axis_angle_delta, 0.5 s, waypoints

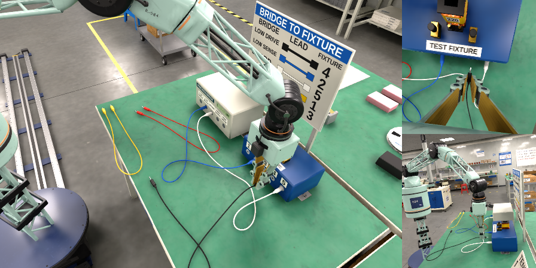R 982 364 75, -3 -1 -100, 84 -53 -2, 11. Base. Camera 1057 -214 841, -32 63 -71, 89 46 1

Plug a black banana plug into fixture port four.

position: 0.9 1.3 -1.1; rotation: 0.50 -0.86 0.14 1.8; gripper: 0.0
base: 0.0 0.0 0.0
